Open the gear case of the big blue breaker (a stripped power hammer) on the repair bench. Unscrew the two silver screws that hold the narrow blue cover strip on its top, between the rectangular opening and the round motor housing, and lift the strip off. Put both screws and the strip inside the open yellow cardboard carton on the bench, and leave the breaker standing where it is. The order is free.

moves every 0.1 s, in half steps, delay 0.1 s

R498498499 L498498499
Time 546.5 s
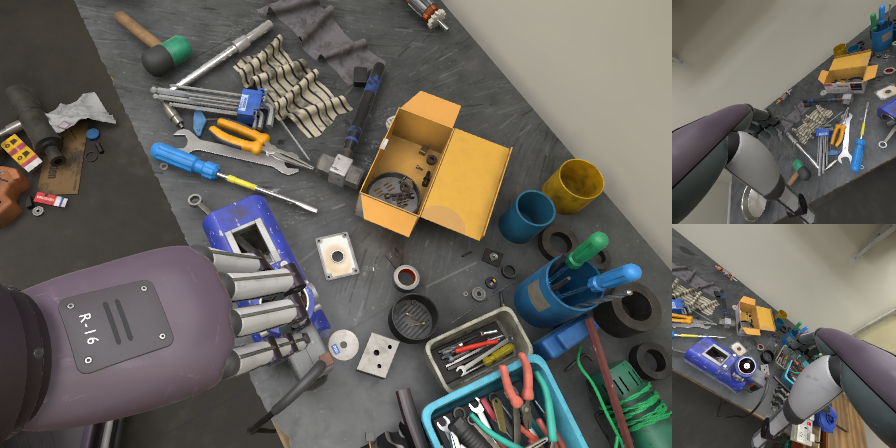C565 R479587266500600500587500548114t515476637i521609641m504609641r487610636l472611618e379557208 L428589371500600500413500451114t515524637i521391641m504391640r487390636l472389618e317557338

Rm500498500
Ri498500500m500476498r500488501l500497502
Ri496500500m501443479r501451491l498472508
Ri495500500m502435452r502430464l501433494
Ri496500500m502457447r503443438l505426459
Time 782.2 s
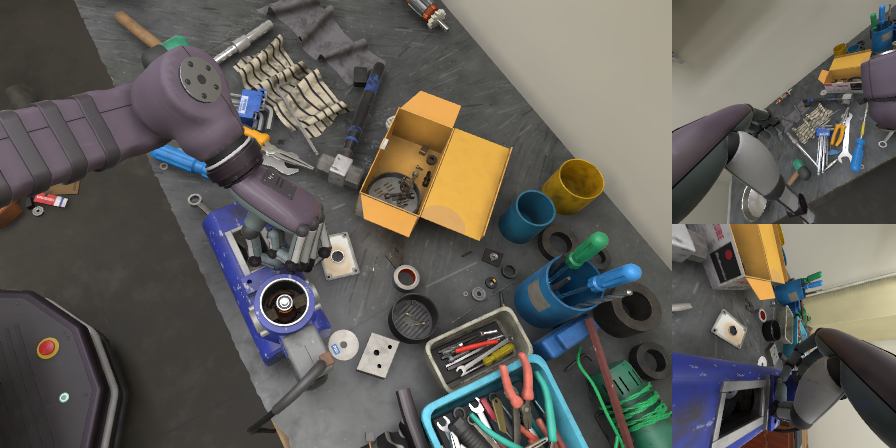C565 R494646298503581441600495499000t517531621i518549622m507535569r491534561l478534555e399578267 L428589372500600500413500451114t515524637i521391641m504391640r487390636l472389618e317557338

R493504500501430503500
R493504500501430503500m500502498r500501498l500501498
R491504499501430503500
R491504499500430500500r500502498l499501499
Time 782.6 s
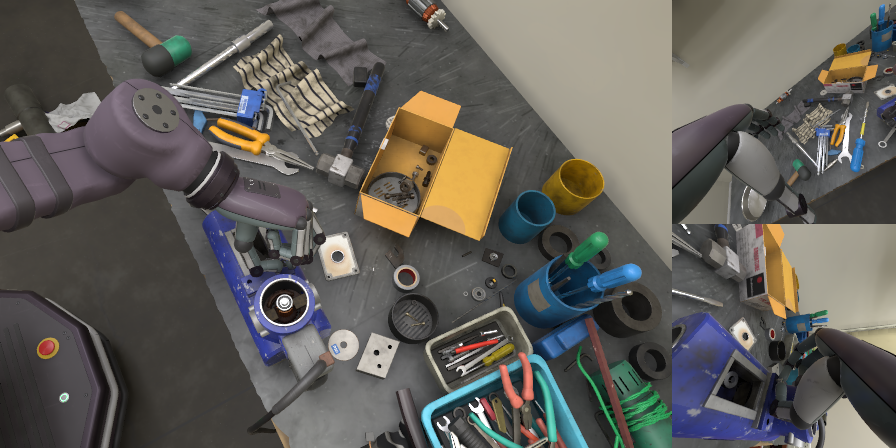C565 R495646298522581445595496532000t517531621i518549623m507537566r491535559l477535553e396570258 L428589372500600500413500451114t515524637i521391641m504391640r487390636l472389618e317557338

R492504498500430500500
R492504498502430501500
R492504498501440503500t499502499i500494497
R492504498t500499500i500499500r500499501l501500500
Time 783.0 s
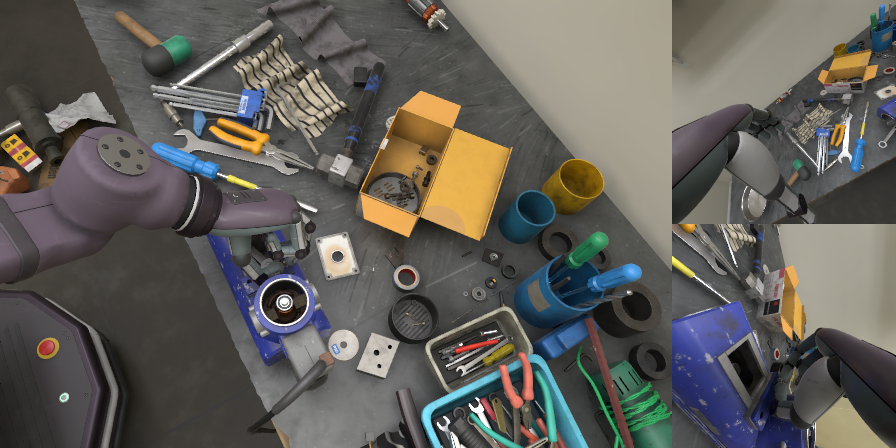C565 R495646299541581457576496565000t517531620i518550623m507537566r491537557l477535552e393564245 L428589372500600500413500451114t515524637i521391641m504391640r487390636l472389618e317557338

Rt500497500i500502500
R497504498500494500500t500495501i500503499
Rt500494500i500508499m500499503r500499503l500498503
Rt499497501i499508500m500499507r500498506l500497506
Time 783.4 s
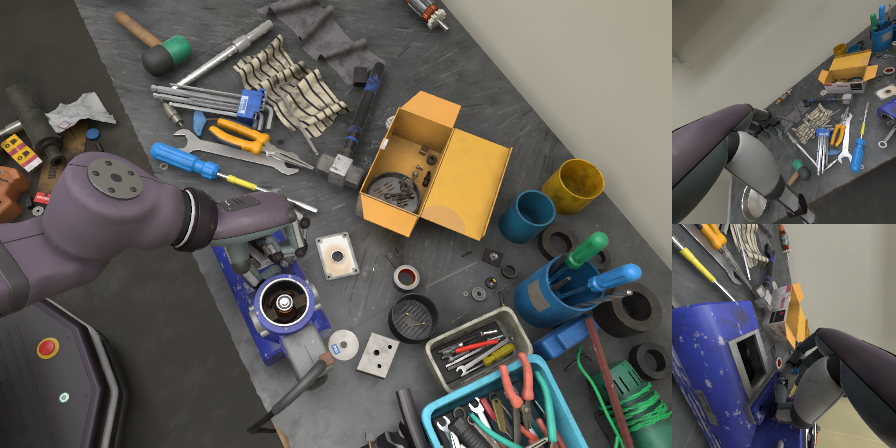C565 R495647299545581463567497574002t516528620i517554622m507537566r491536558l478535552e392562240 L428589371500600500413500451114t515524637i521391641m504391640r487390636l472389618e317557338

Rt500497502i499507501m500499507r500498507l500497507
Ri498505501m500500508r500499507l500499506
R502500497500518500500t501497502i499500500m500499507r500499506l500499504
R504500498501548498500i500498500r500499504l500500503
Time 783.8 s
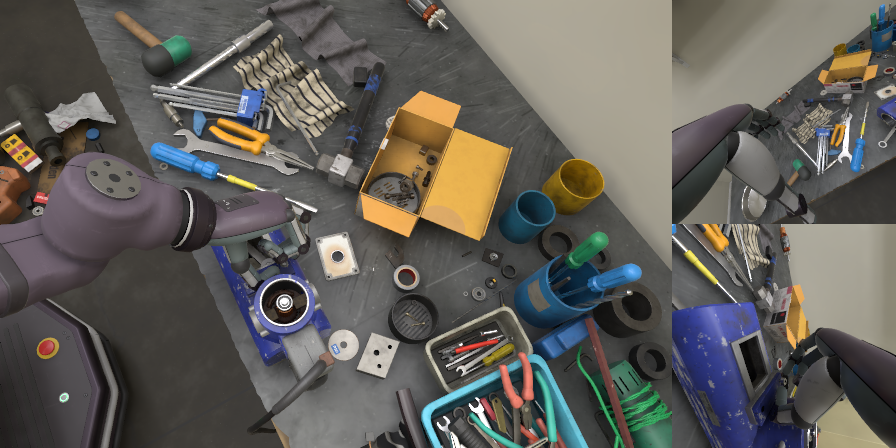C565 R494647299544581462568497573007t515527621i516562623m507535577r491533568l478532561e392562240 L428589372500600500413500451114t515524637i521391641m504391640r487390636l472389618e317557338

R505500499501578498500
R505500499499598497500t502496502
R504502500499606497500i500499500
R502502501498606499500
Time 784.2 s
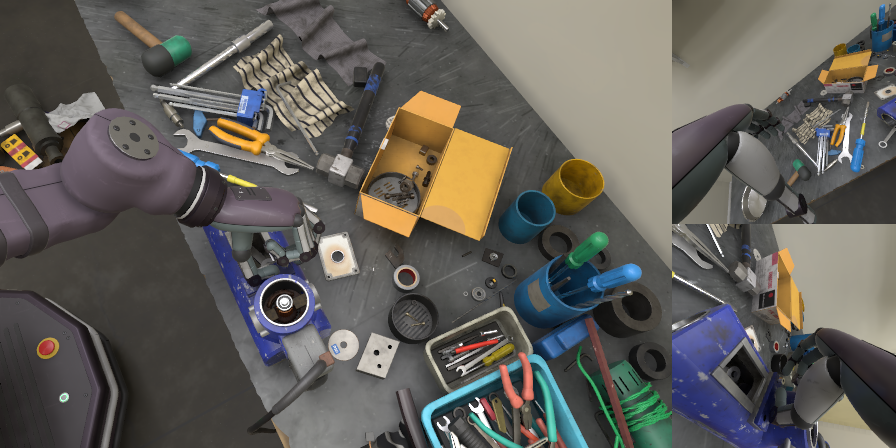C565 R495646299528581449590496543008t515524621i516560623m507535579r491532570l478532562e394566250 L428589372500600500413500451114t515524637i521391641m504391640r487390636l472389618e317557338

R499502502498606499500
R497502501500604500500
R495504501500588500500t502505500i500495500
R495504501500558500500i501495500
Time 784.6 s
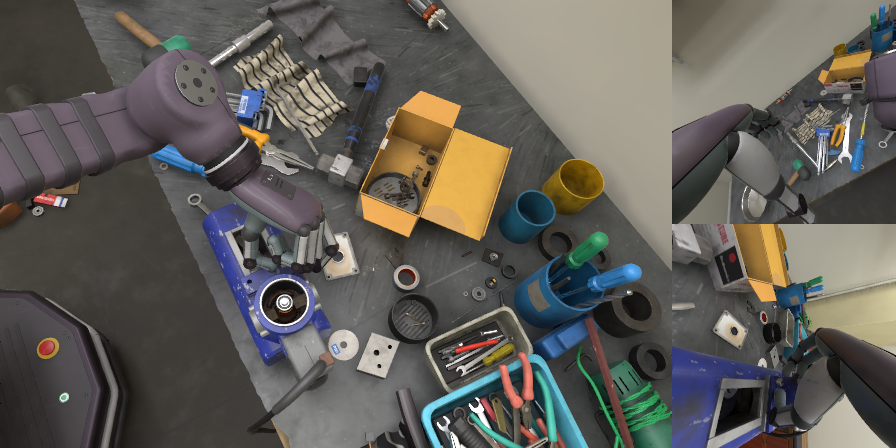C565 R494646298496581442599496487009t515523622i516559623m507535579r491532570l478532562e400579269 L428589372500600500413500451114t515524637i521391641m504391640r487390636l472389618e317557338

R495504501500530500500t502500500i501495500
Ri501495500
Ri500495500
Rt501498500i500495500
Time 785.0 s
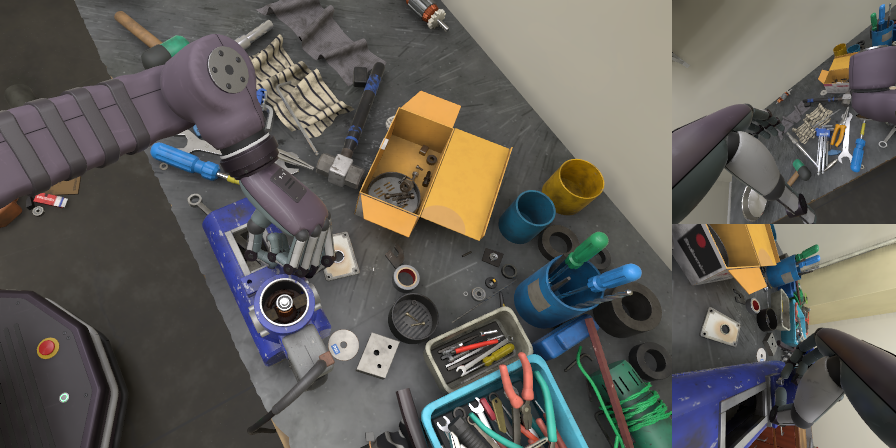C565 R493646298486582444595495469004t515525622i517554623m507535579r491532570l478532562e404589275 L428589372500600500413500451114t515524637i521391641m504391640r487390636l472389618e317557338

Ri501495500
Ri501494500
R496504500
Rt500502499i500497498
Rt501506498i501495496m500501498r500500498l500500498
Rt501509498i502492495m500500496r500500496l500500497
